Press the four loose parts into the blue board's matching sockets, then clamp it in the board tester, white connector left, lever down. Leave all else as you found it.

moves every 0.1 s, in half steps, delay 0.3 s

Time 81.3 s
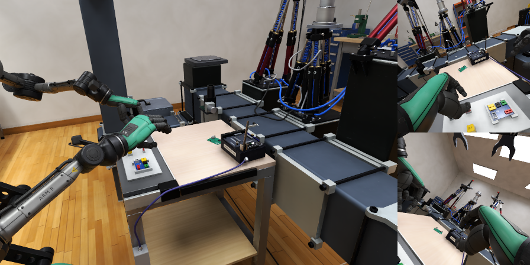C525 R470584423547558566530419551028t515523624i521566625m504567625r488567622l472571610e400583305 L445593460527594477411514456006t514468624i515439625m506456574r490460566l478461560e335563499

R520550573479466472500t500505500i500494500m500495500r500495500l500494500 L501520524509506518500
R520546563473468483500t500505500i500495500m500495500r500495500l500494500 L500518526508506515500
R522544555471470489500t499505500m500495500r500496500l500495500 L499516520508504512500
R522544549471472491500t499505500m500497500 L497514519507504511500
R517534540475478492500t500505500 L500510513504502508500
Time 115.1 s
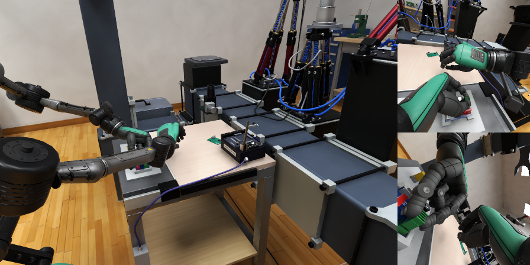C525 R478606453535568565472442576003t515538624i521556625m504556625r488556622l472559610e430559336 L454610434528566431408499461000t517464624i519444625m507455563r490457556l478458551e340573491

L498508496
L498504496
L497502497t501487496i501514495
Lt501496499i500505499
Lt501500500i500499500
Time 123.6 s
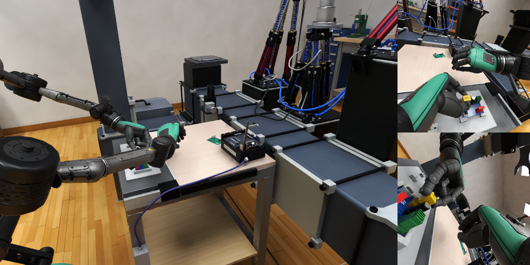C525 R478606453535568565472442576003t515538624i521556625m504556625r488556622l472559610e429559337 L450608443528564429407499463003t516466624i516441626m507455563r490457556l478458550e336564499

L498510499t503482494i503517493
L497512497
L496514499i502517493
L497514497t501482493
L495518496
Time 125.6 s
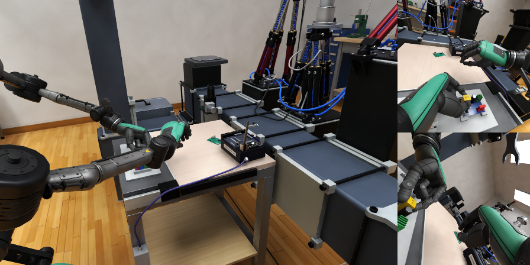C525 R483601446535569563492435576003t515538624i521556625m504556625r488556622l472559610e429559329 L450610443528564428407499463002t516465624i516440625m507455563r490457556l478458550e336565498

R527474458511528525500 L506458505
R529472459511528525500 L511456509
R528476460511528525500 L519456518
R528476460512526523500 L526460525
R526478462515526520500 L537464533
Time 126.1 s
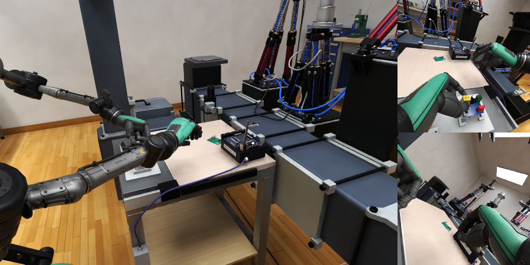C525 R491593434534571561529430565003t515538624i521556625m504556625r488556622l472559610e427560317 L452600444528564429407498463002t515465624i516441625m507455563r490457556l478458550e336561500

R526478462516528518500 L545466540
R525480464517528520500 L548470545
R524480465517528520500e475532492 L550476546
R524482465519528518500e477530496 L550480546500498500500
R524482465519528518500e477530499 L551484545500496500500
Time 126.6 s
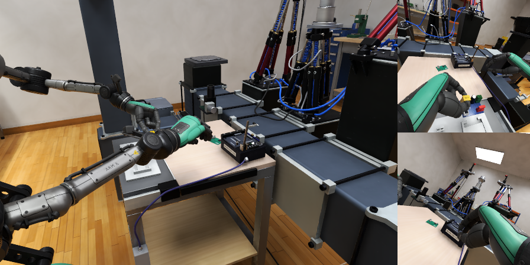C525 R498587424535570562554431548003t515538624i521556625m504556625r488556622l472559610e423564312 L460592452527564428407498463002t515465624i516441625m507455563r490457556l478458550e341559501

R524482465517528520500e478528505 L550486546500494500500
R525484466516528518500 L548490545500494500500
R523484469517526517500 L544492541501494498500
R520488470516524516500 L537496533501494498500
R515488476513520513500 L528498526500494500500
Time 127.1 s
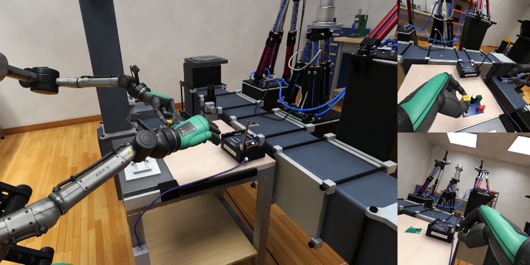C525 R505582414539566564576438517003t515538624i521556625m504556625r488556622l472559610e416573312 L475587465529564429408498460002t515465624i516441625m507455563r490457556l478458550e353558498

R511490483508514509500 L520498519
R506496492503508505500 L510498510
hold
hold
R498498499 L500500500
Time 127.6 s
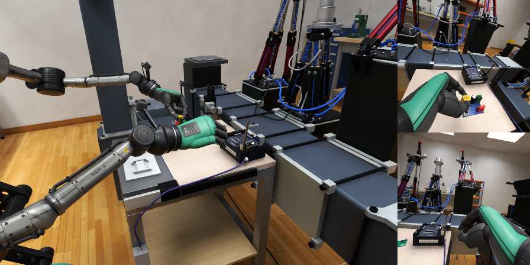C525 R509580409542564564584446499003t515538624i521556625m504556625r488556622l472559610e413576314 L482587472531564430409498458002t515465624i516441625m507455563r490457556l478458550e359558495

hold
B505500499
B514500500
B520500500
B520500500
B514500500
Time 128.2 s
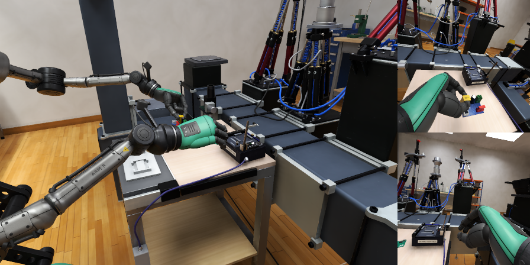C525 R509579408543564564584445499003t515538624i521556625m504556625r488556622l472559610e416576314 L483586472532564430409498457002t515465624i516441625m507455563r490457556l478458550e362558496

hold
R491492498501500498500 B501500500
B501500500
B503500500
B504500500
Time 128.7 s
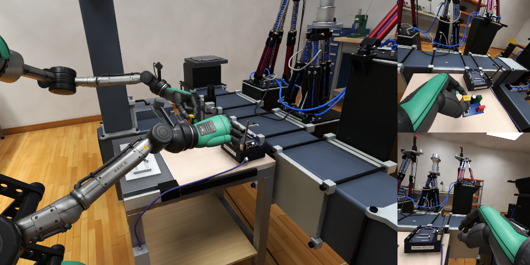C525 R517580411542565564584446499003t515538624i521556625m504556625r488556622l472559610e421576316 L490587475531564430410498457002t515465624i516441625m507455563r490457556l478458550e367558498

B505500500
R498498499 B505500500
B506500500
B507500500
B508500500
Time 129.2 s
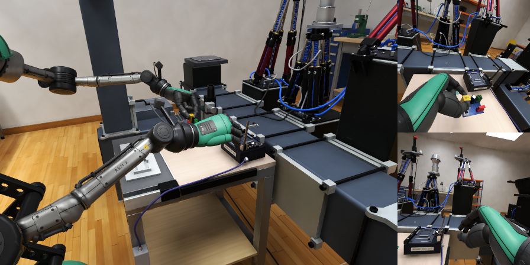C525 R519580412542564564584446499003t515538624i521556625m504556625r488556622l472559610e423577317 L492587475531564430410498457002t515465624i516441625m507455563r490457556l478458550e369558499

B508500500
B509500500
B510500500
B510500500
B510500500
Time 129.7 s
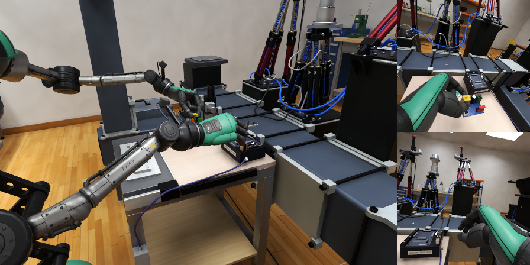C525 R522580413542564564584446499003t515538624i521556625m504556625r488556622l472559610e427577318 L495587476532564430410498457002t515465624i516441625m507455563r490457556l478458550e373558500

B511500501
B511500501
B511500500
B511500500
Lt502484495 B511500500
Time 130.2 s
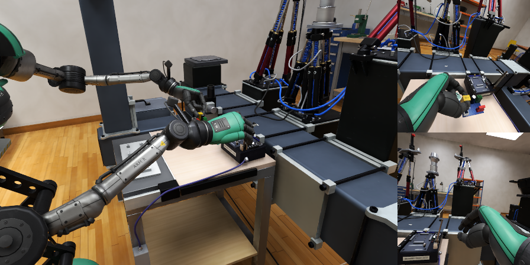C525 R527579415542564564584446499003t515538624i521556625m504556625r488556622l472559610e432577320 L500587478532564430410498457002t515465624i516441625m507455563r490457556l478458550e378558502

B511500500
B511500500
B511500500
B510500500
B510500500
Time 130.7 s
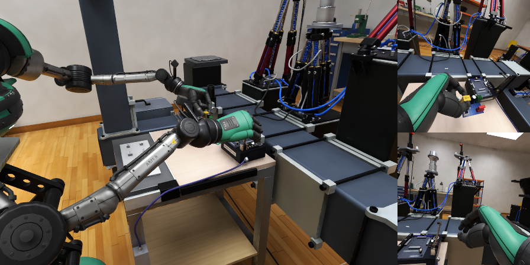C525 R533580417542564564584446499003t515538624i521556625m504556625r488556622l472559610e438577322 L506587480532564430410498457002t515465624i516441625m507455563r490457556l478458550e384558504

B509500500
B508500500
B508500500
B508500500
B506500500
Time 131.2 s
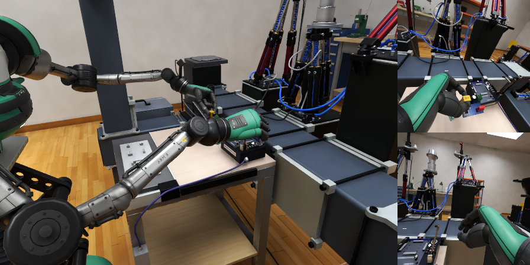C525 R537580418542564564584446499003t515538624i521556625m504556625r488556622l472559610e442577323 L510587481532564430410498457002t515466624i516441625m507455563r490457556l478458550e388558505

B505500500
B505500500
B504500500
B503500500
Lt503483494
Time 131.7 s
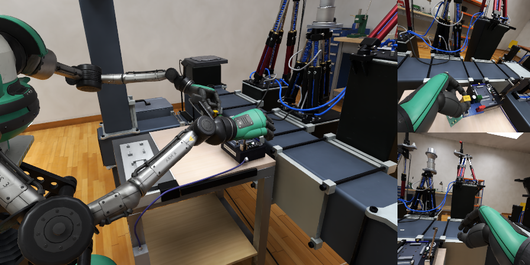C525 R541580419542564564584446499003t515538624i521556625m504556625r488556622l472559610e445577324 L514587483532564430410498457002t515466624i516441625m507455563r490457556l478458550e391558506

hold
hold
hold
hold
hold
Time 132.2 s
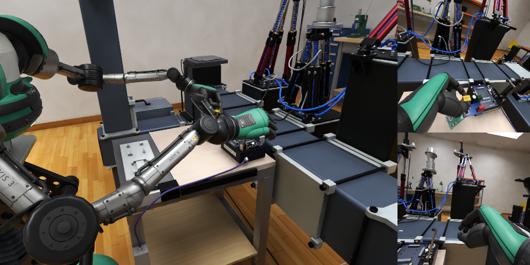C525 R542580420542564564584446499003t515538624i521556625m504556625r488556622l472559610e447577325 L515587483532564430410498457002t516466624i516441625m507455563r490457556l478458550e392558506

hold
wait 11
R501500506 L521502484496500502500
R501500511 L547506469493500502500
R500502516 L570510454491500505500
R500502518 L580514447489498507500
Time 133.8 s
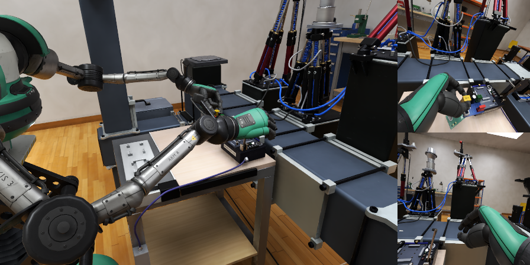C525 R542580420542564564584446499003t515538624i521556625m504556625r488556622l472559610e447577325 L515587483532564430410498457002t516466624i516441625m507455563r490457556l478458550e392558506

R500502518 L577516447488498505500
R502502517 L565518456489498504500
R500502516 L543526470
R500500513 L523530485
R500500510 L508524496
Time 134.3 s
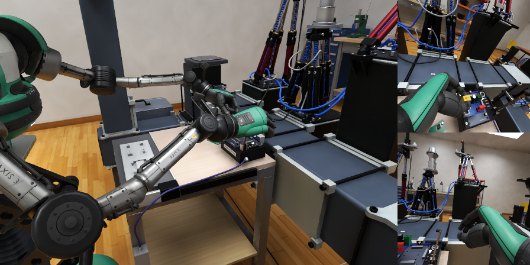C525 R542580424542564564584446499003t515538624i521556625m504556625r488556622l472559610e447577330 L533590470529558424410489458002t516466624i516441625m507455563r490457556l478458550e414558489

R499498507 L503512500
hold
L500500500
hold
Lt501483494
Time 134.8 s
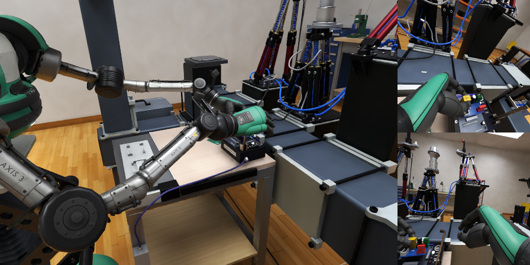C525 R542581427542564564584446499003t515538624i521556625m504556625r488556622l472559610e447578332 L538595467529557423410488458002t516466624i516441625m507455563r490457556l478458550e418558484

hold
hold
hold
hold
R499500502 L499498502
hold
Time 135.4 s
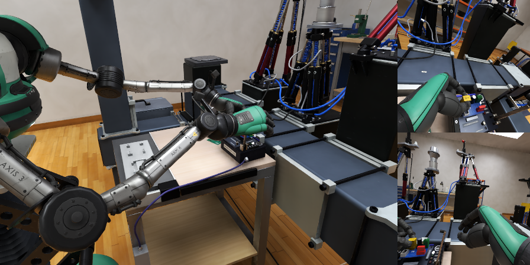C525 R543581427542564564584446499003t515538624i521556625m504556625r488556622l472559610e447578332 L538596467529557423410488457002t515465624i516441625m507455563r490457556l478458550e418558484

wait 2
L498506499497500500500
L498514496496500499500
L498514496
L499508502
L499502504
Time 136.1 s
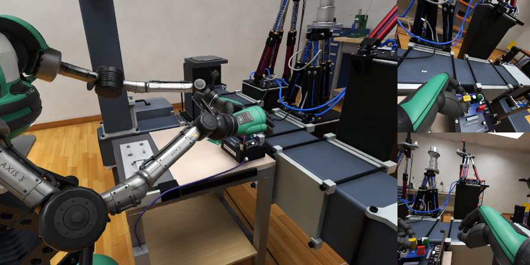C525 R542581427542564564584446499003t515538624i521556625m504556625r488556622l472559610e447578332 L538596467529556422410488458002t515465624i516441625m507455563r490457556l478458550e418558484

L499500507
L501498506500500497500
L502500504501500496500
L500500500511500493500
L498500499519500493500
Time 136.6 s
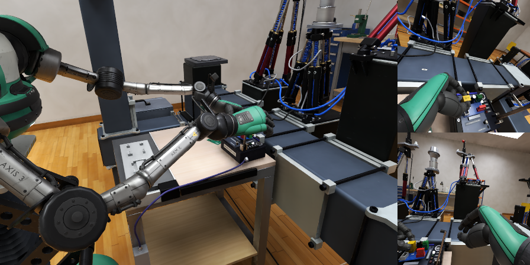C525 R542581427542564564584446499003t515538624i521556625m504556625r488556622l472559610e447578332 L538598468529555422410488458002t515465624i516441625m507455563r490457556l478458550e418559483

L497502495519498493500
L497502495514498493500
L498502493508500496500
L498502496
hold
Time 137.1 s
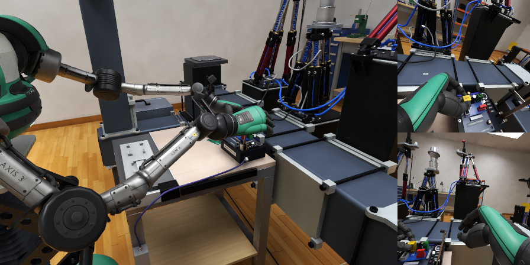C525 R542581427542564564584446499003t515538624i521556625m504556625r488556622l472559610e447578332 L538599468533562429410498456002t516466624i516441625m507455563r490457556l478458550e416560485

hold
L500500500
hold
hold
hold
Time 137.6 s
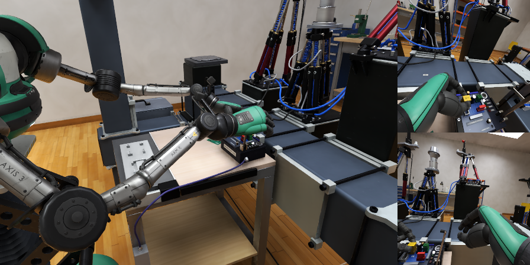C525 R542581427542564564584446499003t515538624i521556625m504556625r488556622l472559610e447578332 L538599467534563430410500456002t516466624i516441625m507455563r490457556l478458550e415561485

R491506508 Lt501491497i502509497
R483510517 Lt501500500i500501500
R482504524 Lt500501500i500499500
R484492528 L500498500t500501500i500498500
R485488534 L500494500t500502500i500498500
R482488540 L499490502t500499500i500501500
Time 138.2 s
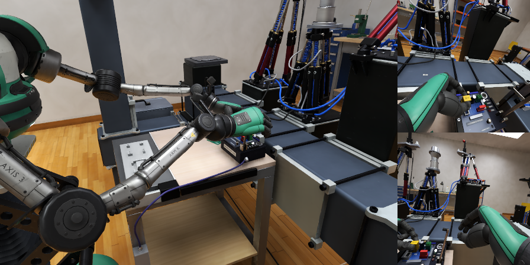C525 R541582429542564564584446499003t515538624i521556625m504556625r488556622l472559610e446579333 L538599467534563430410500456004t516466624i516441625m507455563r490457556l478458550e415561485

R480494543e500502531 L494478508t500505500i499496500m500500501r500500501l500500501
R476500548e497504532 L488462518t499510500i499490500m500502504r500501504l500502504e484486531
R475506549 L476446532t499515500i499484500m500501507r500503505l501503504
R478512549 L461440541t500513500i500486500m500500505r500502506l500501504
R477520546 L440440541m500500506r500500504l500500502
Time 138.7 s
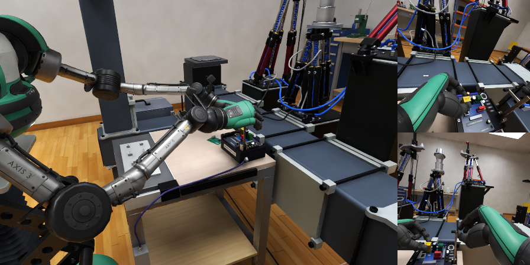C525 R536580438542564564584446499003t515538624i521556625m504556625r488556622l472559610e446580340 L537597468534563430410500456007t516469625i516438626m507455563r490457556l478458551e414561487

R480528543 L422444531t500504500m500500505r500499504l500500502
R481534539 L408450520r500500502l501500502
R483538533 L402456512r500500502
R487538525 L398460507l501500502
R490536518 L398464504r500500501l500500502e405466549
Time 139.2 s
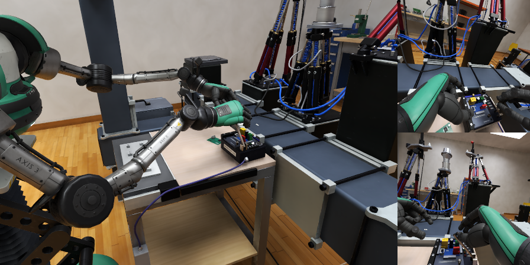C525 R530585452542564564584446499003t515538624i521556625m504556625r488556622l472559610e441583352 L523581477534563431410501456032t515485625i515421625m507457573r490459564l478460556e396557505

R493532512 L404466503
R496526507 L411468504
R498520506 L428474503
R497516503 L449480502l501501501
R499510502 L474490500
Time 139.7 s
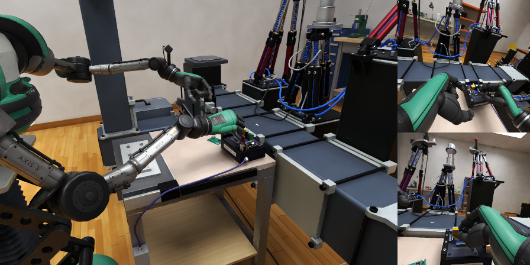C525 R527595457542564564584446499003t515538624i521556625m504556625r488556622l472559610e437585358 L497572479535564431410501456032t515486625i515421625m507456574r490459566l478460559e372549517

hold
L498500499
hold
R498494499
R495476493e511498483
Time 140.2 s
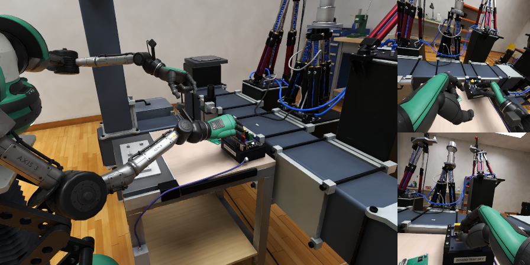C525 R527598458542564564584446499003t515538624i521556625m504556625r488556622l472559610e436585359 L488568480534563431410500456032t515486625i515421625m507456574r490459566l479461560e366545519

R492458485t500497500i500503500m500503500r500503500l500502500
R483448473t500492500i500508500m500508500r500508500l501506500
R475446461t500487500i500513500m500512500r500508499l500509500e511500446
R468446442m500510500r500509500l501508500e509502427
R460446426t500499500i500501500m499500500r500501500l500502500e499504416
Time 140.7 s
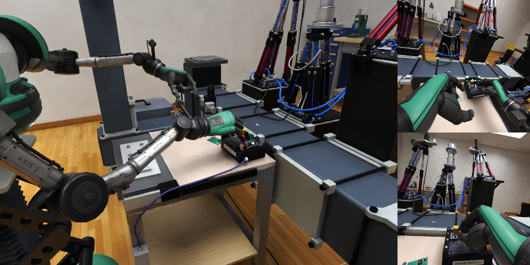C525 R526592456542564564584446499006t515536624i521557625m504557625r488558622l472560610e438585354 L488569480534563430410500457032t515486625i515421625m507456574r490459566l479461560e366545519

R455450416t500498500i500502500m500502500r500504500l500504500e490504411
R455452411t500493500i500507500m500507500r500509500l499509500 L500498500
R454458408t500487500i500513500m500513500r500514500l500513500
R454464408l500510499
R456468409m500506500
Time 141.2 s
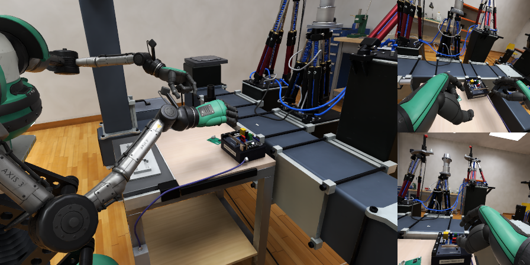C525 R516578438543564564584446499026t515526624i521567625m504567625r488567621l473569610e437586332 L488568480534563430410500457032t515486625i515421625m507456574r490459566l479461560e366545519

R458470416e476474410
R467476434l500501500
R478482451
R490492474
R496496492
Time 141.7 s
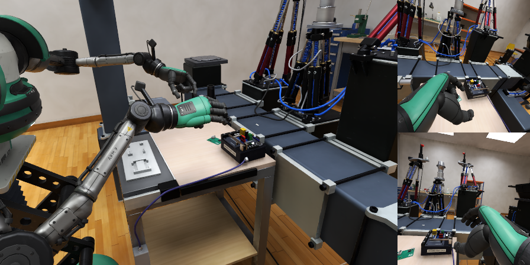C525 R504569415543564564584445499050t515515624i521579625m504579625r488580621l472581609e430582310 L488568480534563430410500457032t515486625i515421625m507456574r490459566l479461560e366545519

hold
hold
R501500498
hold
hold
hold
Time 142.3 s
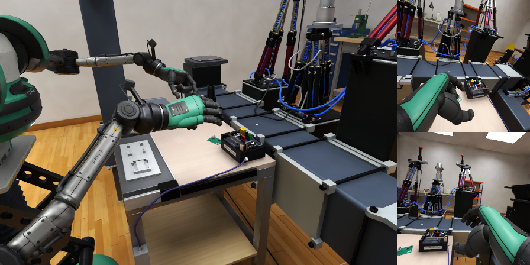C525 R502567411542564564584446499050t515514624i521579625m504580625r488580621l472582609e429580306 L488568480534563430410500457032t515486625i515421625m507456574r490459566l479461560e366545519

hold
hold
hold
hold
hold
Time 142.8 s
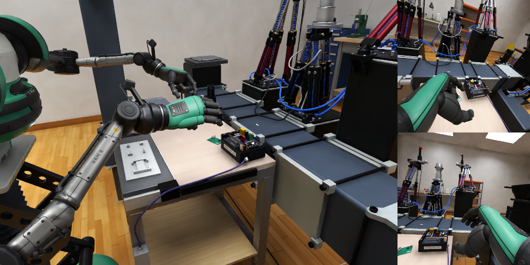C525 R503567410542564564584446499050t515514624i521579625m504580625r488580621l472582609e429580306 L488568480534563430410500457032t515486625i515421625m507456574r490459566l479461560e366545519

hold
hold
hold
hold
hold
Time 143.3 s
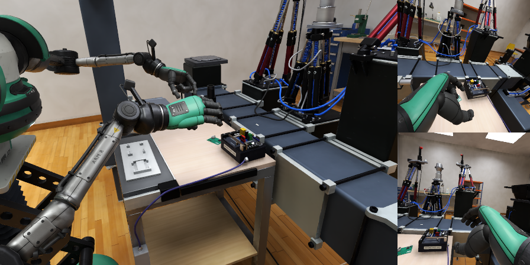C525 R502567410542564564584446499050t515514624i521579625m504580625r488580621l472582609e429580306 L488568480534563430410500456032t515486625i515421625m507456574r490459566l479461560e366545519

done
